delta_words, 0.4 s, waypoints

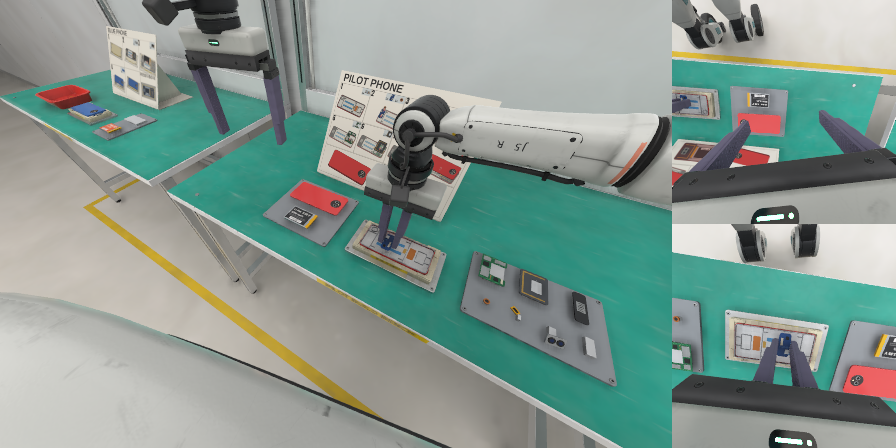R 120 403 305, 1 100 -1, -86 1 51, 22. L -178 228 454, 0 100 0, -95 0 31, 128. Base. Camera 464, 0 76 65, 100 0 0

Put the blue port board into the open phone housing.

R left 38 down 10 away 25 tipaway 1 close 2 L right 0 tipaway 0 B500500500
